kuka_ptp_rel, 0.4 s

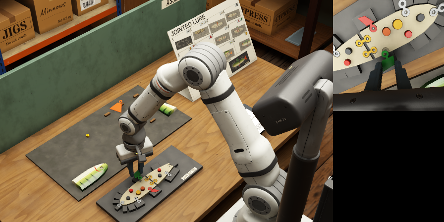R joints -11 28 120 0 32 -147, 499 86 57, -1 0 -100, 38 92 -1, 22. Torso joints 471. Base. Camera -351 843 1312, 52 -55 -66, -73 -69 0

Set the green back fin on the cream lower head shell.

PTP_REL {A1 -0.12, A2 1.32, A3 0.29, A4 0.03, A5 -1.62, A6 0.10}
GRIP(19.4)
